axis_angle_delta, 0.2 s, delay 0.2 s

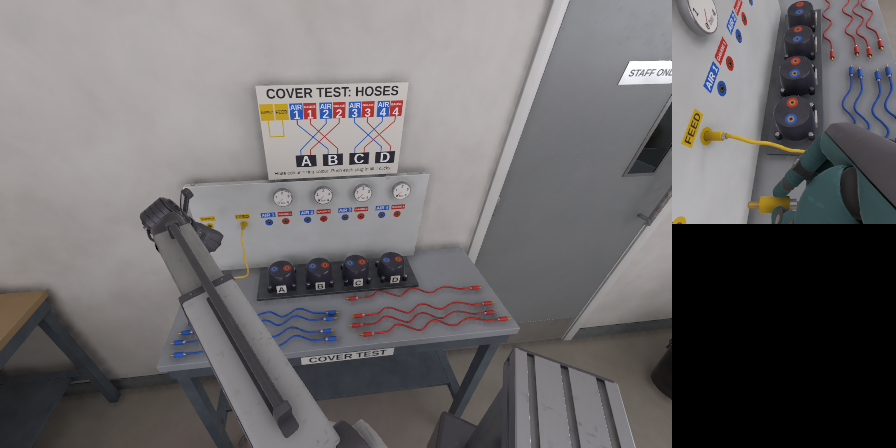R 671 -406 1118, 63 -43 -64, -77 -34 -53, 0, tips 9 40 121, 17 59 122, 7 34 77, -7 29 70, -17 28 65. Base. Head -64 35. Camera -8 91 1696, 35 -74 -58, -90 -43 0

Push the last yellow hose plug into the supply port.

position: 6.7 -3.0 -3.3; rotation: -0.07 0.25 0.97 8.0; thumb: 1.1 3.1 -1.7; index: 0.5 -3.0 -1.4; middle: 0.0 -0.1 0.0; ring: 0.0 0.0 -0.3; little: 0.2 0.1 0.2
base: 0.0 0.0 0.0
